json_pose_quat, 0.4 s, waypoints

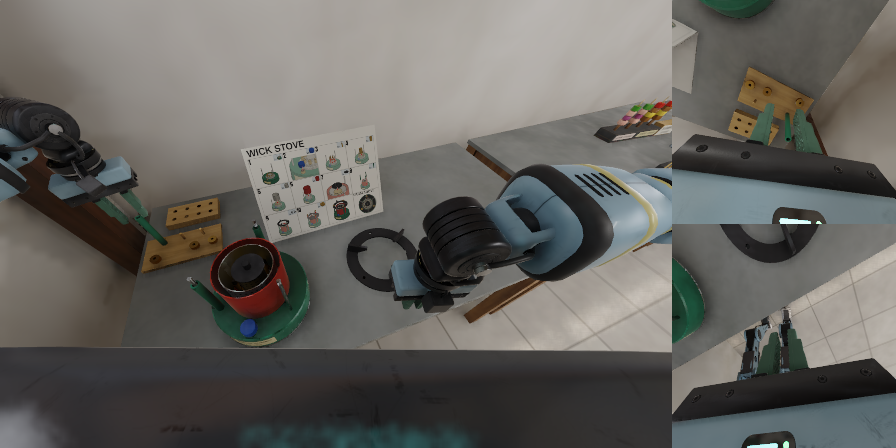R 295 -142 202, 2 1 -100, 6 -100 -1, 12. L 476 464 241, 0 -1 -100, -56 83 -1, 28. Base. Camera 137 1 617, 64 0 -77, 1 -100 0
{"right": {"position": [0.295, -0.142, 0.202], "rotation": [0.004, -1.000, -0.030, -0.009], "gripper": 0.012}, "left": {"position": [0.476, 0.464, 0.241], "rotation": [0.002, 0.293, -0.956, 0.004], "gripper": 0.028}, "base": [0.000, 0.000, 0.000]}

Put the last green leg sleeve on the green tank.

{"left": {"position": [0.545, 0.551, 0.181], "rotation": [-0.002, 0.512, -0.859, 0.005]}}
